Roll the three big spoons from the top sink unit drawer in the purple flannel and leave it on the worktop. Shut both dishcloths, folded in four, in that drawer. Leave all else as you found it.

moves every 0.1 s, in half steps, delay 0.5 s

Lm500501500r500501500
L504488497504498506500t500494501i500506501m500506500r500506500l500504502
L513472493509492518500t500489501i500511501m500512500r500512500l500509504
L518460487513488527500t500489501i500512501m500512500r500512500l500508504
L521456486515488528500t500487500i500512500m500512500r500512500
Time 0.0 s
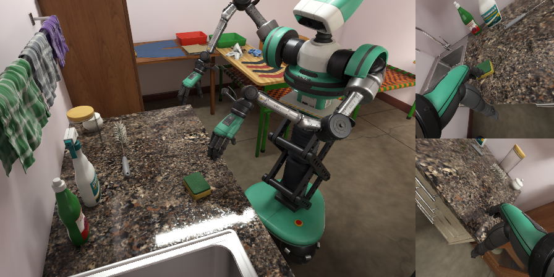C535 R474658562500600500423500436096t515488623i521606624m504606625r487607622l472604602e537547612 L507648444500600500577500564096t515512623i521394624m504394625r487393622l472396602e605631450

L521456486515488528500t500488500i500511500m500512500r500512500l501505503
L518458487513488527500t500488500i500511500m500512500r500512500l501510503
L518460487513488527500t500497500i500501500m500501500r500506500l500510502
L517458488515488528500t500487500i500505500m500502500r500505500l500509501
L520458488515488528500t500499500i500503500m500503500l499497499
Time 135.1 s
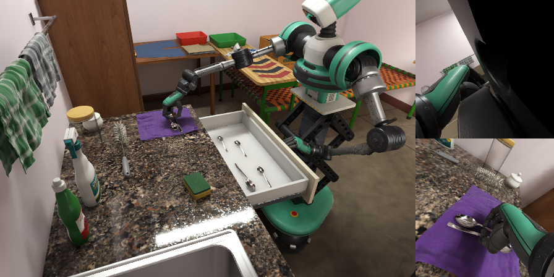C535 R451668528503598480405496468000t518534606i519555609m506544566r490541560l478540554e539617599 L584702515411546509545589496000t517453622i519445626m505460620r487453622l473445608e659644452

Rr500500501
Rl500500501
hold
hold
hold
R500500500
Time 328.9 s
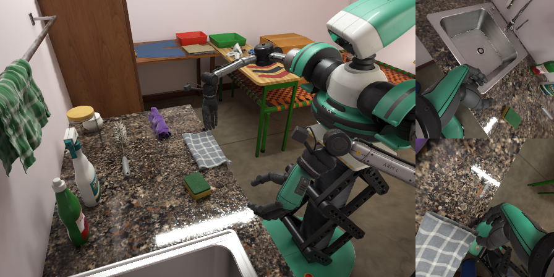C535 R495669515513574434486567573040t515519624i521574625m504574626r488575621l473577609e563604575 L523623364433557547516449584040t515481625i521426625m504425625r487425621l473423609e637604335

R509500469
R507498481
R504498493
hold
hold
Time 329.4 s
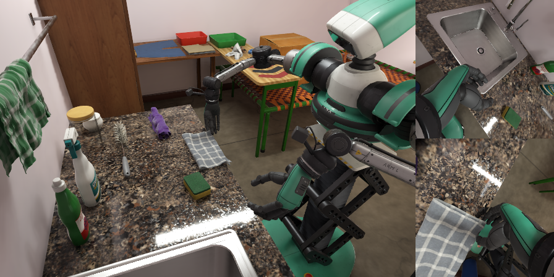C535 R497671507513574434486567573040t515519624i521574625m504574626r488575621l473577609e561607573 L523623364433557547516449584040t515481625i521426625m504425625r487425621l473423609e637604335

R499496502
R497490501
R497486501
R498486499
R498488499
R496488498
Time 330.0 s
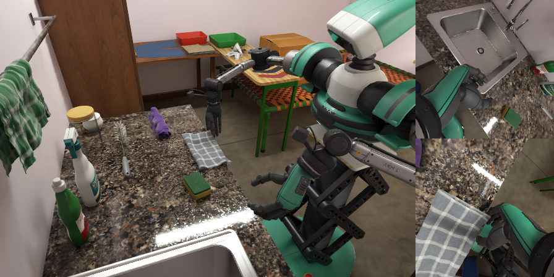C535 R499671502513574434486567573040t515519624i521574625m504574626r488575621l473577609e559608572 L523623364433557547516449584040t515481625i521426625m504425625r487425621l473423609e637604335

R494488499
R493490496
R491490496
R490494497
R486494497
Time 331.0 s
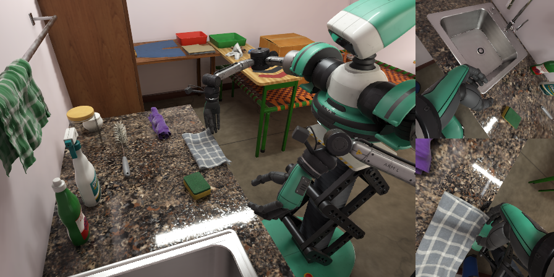C535 R497666502513574434486567573040t515519624i519575625m504574626r488575621l473577609e558608571 L523623364433557547516449584040t515481625i521426625m504425625r487425621l473423609e637604335

R472496493i507496500
Ri508495500
Ri509494500
Ri509493500
R475498496
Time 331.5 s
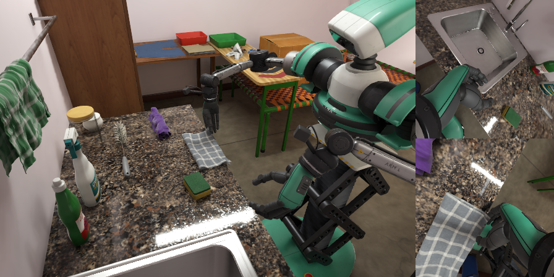C535 R496665501515574435488567573041t515519624i516576625m503575626r488575621l473577609e556610569 L524622364432557547516449584040t515481625i521426625m504425625r487425621l473423609e637604335

R483498498i510492499
R489498499i510492499
R493496501i509491499
R496492500i508492499
R493490501i507491499
R489486499i505491498
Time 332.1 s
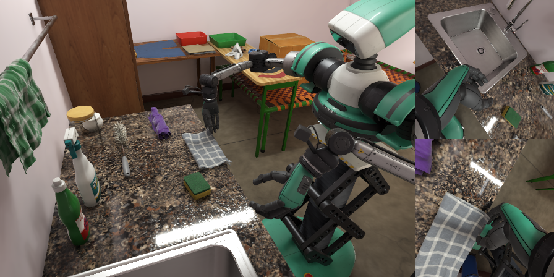C535 R496665501515574435489567574041t515519624i516577626m503575626r488575621l473577609e555610568 L524622364432557547516449584040t515481625i521426625m504425625r487425621l473423609e637604335

Ri504491498
Ri497503501
Ri495507502
Ri495507501
Ri497503500
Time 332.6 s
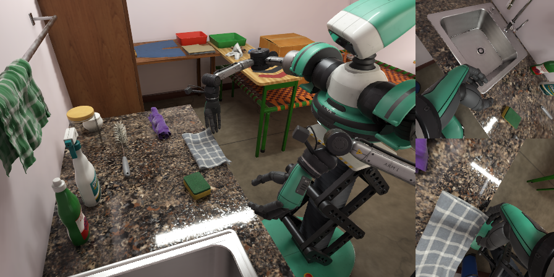C535 R497665502514574434487567573039t515519624i525572625m504575626r488575621l473577609e558608571 L523623364432557547516449584040t515481625i521426625m504425625r487425621l473423609e637604335

hold
hold
hold
R498500499
R495500497
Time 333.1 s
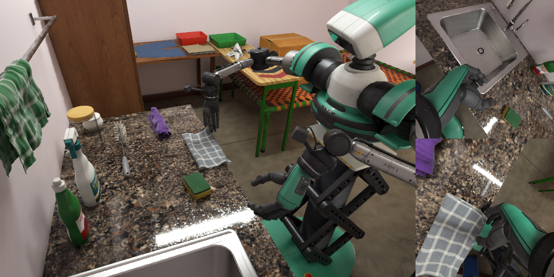C535 R496664502513574434486567573040t515519624i523573626m504575626r488575621l473577609e558608571 L523623364433557547516449584040t515481625i521426625m504425625r487425621l473423609e637604335

R491500496
R489500495
R489500495
R488498496
R488498496
R491500496
R491500496
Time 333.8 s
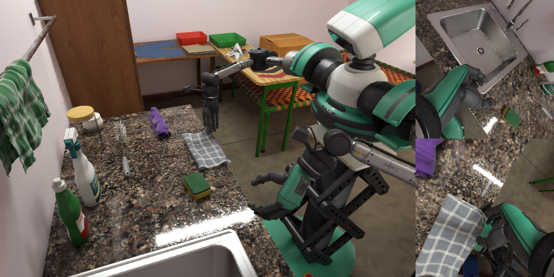C535 R495664501513574434486567573040t515519624i522574625m504575626r488575621l473577609e557609570 L523623364433557547516449584040t515481625i521426625m504425625r487425621l473423609e637604335

R490500497
R488500496500498500500
R489500495
R493500496
R496500498
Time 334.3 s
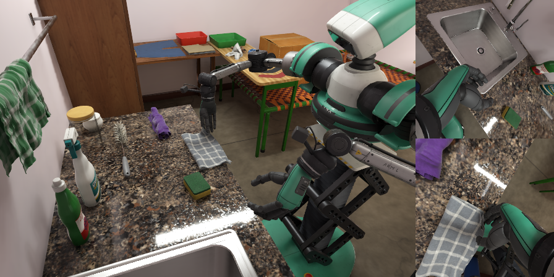C535 R493664500513574434486567573040t515519624i522574625m504575626r488575621l473577609e555610568 L523623364433557547516449584040t515481625i521426625m504425625r487425621l473423609e637604335

hold
hold
R508498502
R517498506
R521500508
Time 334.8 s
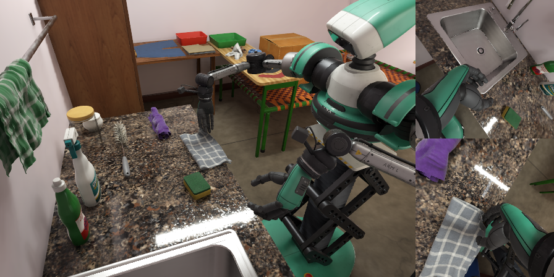C535 R490664499514574434485567573040t515519624i522574625m504575626r488575621l473577609e553611566 L523623364433557547516449584040t515481625i521426625m504425625r487425621l473423609e637604335

R521500508500502500500
R520500505
R519498507
R519500507
R521500508
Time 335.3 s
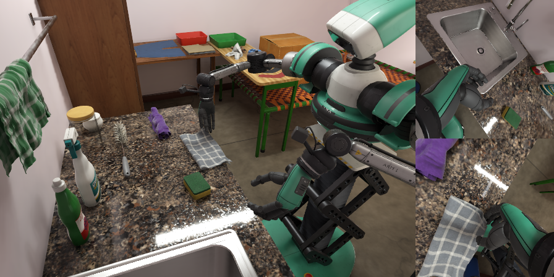C535 R492664500513574434485567573040t515519624i522574625m504575626r488575621l473577609e554611567 L523623364433557547516449584040t515481625i521426625m504425625r487425621l473423609e637604335

R520498510
R517496511
R514498512
R513498513
R509498509
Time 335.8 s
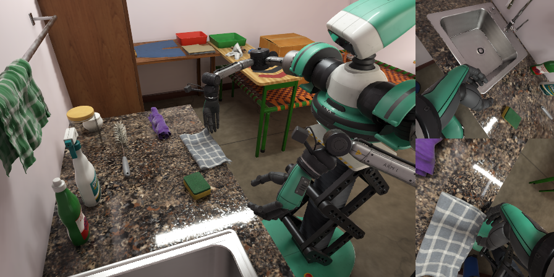C535 R497664501513574434486567573040t515519624i522574625m504575626r488575621l473577609e558608571 L523623364433557547516449584040t515481625i521426625m504425625r487425621l473423609e637604335

hold
hold
hold
hold
R497482510514496503500t500498500i499502500m500502500r500502500l500502500
